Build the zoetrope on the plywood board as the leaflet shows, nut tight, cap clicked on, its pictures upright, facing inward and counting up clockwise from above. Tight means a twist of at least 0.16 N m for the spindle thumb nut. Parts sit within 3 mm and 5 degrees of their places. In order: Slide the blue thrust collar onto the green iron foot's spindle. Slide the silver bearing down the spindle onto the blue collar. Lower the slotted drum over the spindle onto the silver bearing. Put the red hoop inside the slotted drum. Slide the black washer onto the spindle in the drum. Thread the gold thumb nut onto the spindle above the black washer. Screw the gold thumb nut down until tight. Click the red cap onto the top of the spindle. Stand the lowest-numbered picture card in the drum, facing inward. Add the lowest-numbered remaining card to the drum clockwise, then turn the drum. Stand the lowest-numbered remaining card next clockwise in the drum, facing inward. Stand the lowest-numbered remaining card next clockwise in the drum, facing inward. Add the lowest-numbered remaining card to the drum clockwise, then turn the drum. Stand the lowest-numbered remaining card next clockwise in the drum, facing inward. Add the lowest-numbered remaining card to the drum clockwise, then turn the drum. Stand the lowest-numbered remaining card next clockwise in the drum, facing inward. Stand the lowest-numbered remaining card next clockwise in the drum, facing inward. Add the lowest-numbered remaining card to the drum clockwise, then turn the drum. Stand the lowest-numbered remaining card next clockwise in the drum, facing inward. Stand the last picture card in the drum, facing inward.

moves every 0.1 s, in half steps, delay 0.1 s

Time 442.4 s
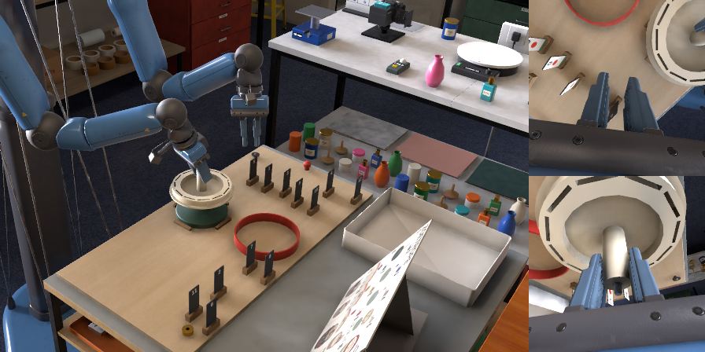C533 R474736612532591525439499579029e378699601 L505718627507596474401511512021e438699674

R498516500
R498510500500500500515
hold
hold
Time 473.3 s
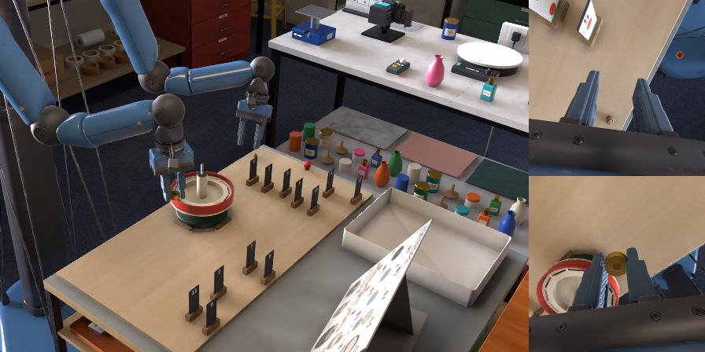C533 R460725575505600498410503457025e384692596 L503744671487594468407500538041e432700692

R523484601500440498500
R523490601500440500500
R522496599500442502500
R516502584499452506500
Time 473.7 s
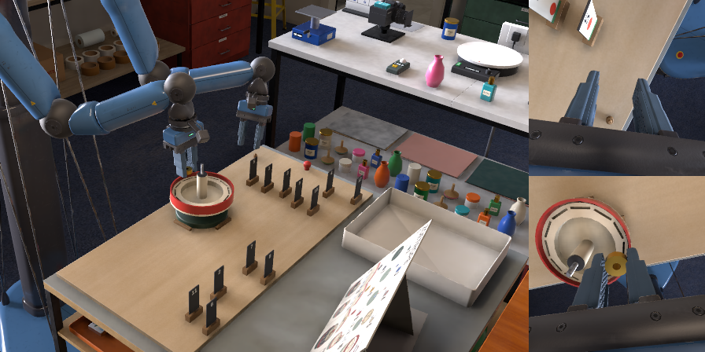C533 R466722598506600499439503421025e387690604 L504744671487594468407500538041e432700692

R512506561500466510500
R507504532501482508500
hold
hold
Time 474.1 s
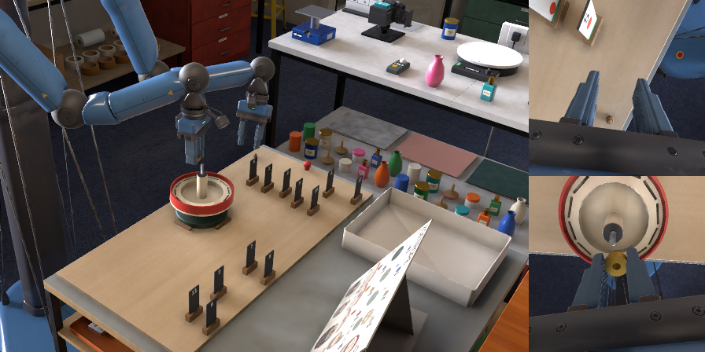C533 R469722612500600500462500407025e392687609 L504744671487594468407500538041e432700692

hold
hold
hold
R511500498
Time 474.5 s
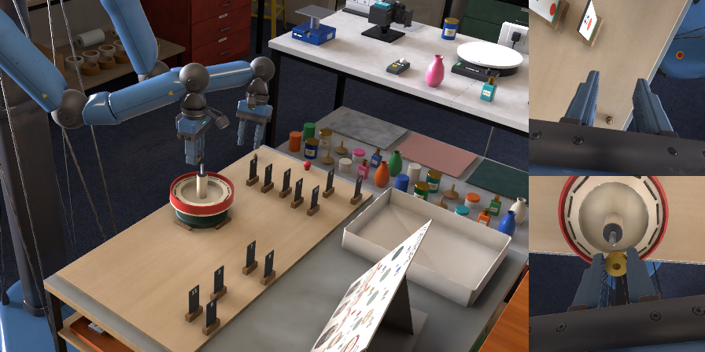C533 R468722612500600500462500407025e392687609 L503744671487594468407500538041e432700692

R521500493500500498500
R522498492
R515498492
R509502495
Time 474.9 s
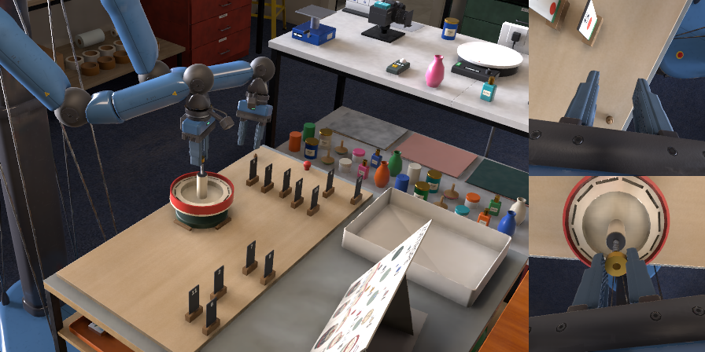C533 R472722611501600500462501407025e394685609 L504744671487594468407500538041e432700692

R502504498
R498510500
R498516502
R500522500
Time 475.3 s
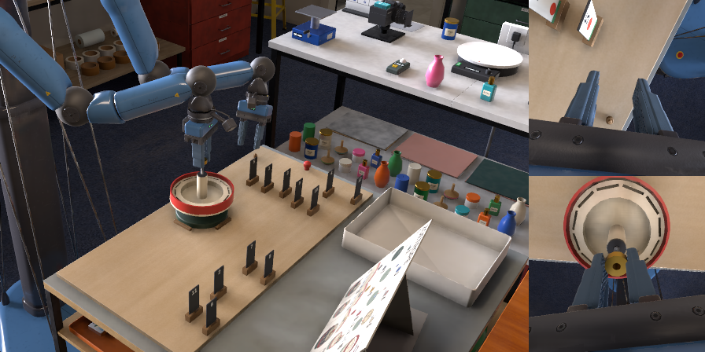C533 R473724610501600500462501407025e395685609 L504744671487594468407500538041e432700692

R500526500
R500522500
R500514500
R498506500
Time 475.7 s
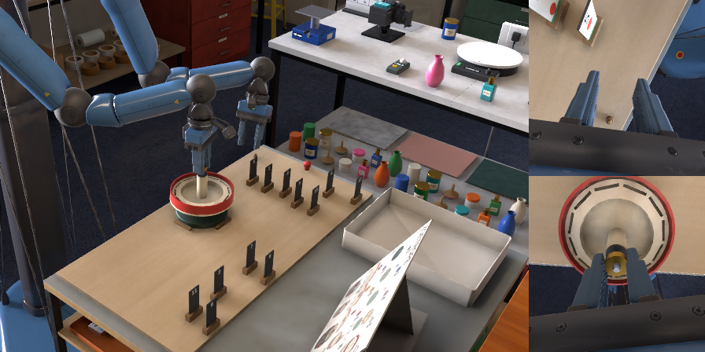C533 R473729610501600500462501407025e394686609 L504744671487594468407500538041e432700692

hold
hold
R500502500500512500500
R500502500500528500500
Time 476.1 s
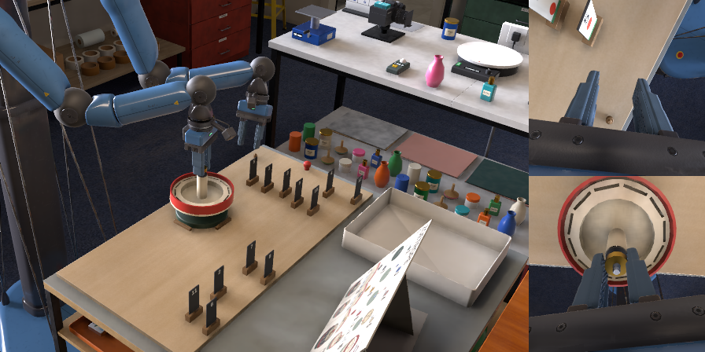C533 R473730610501600500462501407025e394686609 L504744671487594468407500538041e432700692

R500502500500558500500
R500502500500588500500
R498502500500600500500
R498502500500602500500
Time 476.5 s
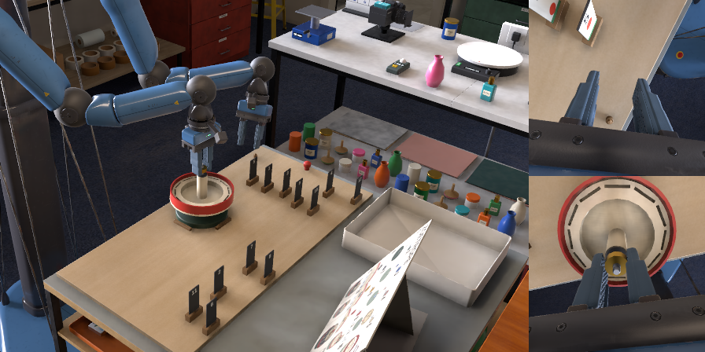C533 R473730611501600500427501431025e394686609 L503744671487594468407500538041e432700692

R498502500502602500500
R498502500502602498500
R498502500502604498500
R498502500502604500500
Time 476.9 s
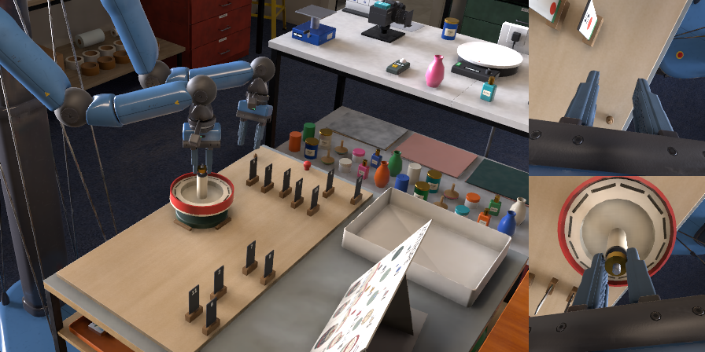C533 R473730611501600500400501503025e394686609 L504744671487594468407500538041e432700692

R496502499502602500500
R496502499502602500500
R496502499502602500500
R496502499502602500500
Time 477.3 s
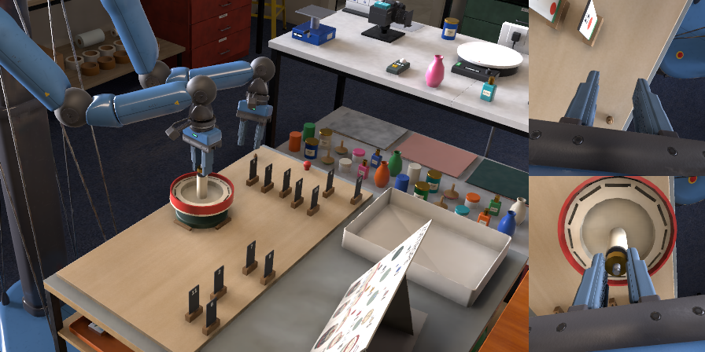C533 R473730611501600500431501573025e394686609 L504744671487594468407500538041e432700692

R496502499502604500500
R496502499502604500500
R496502501502602500500
R496502501502602500500
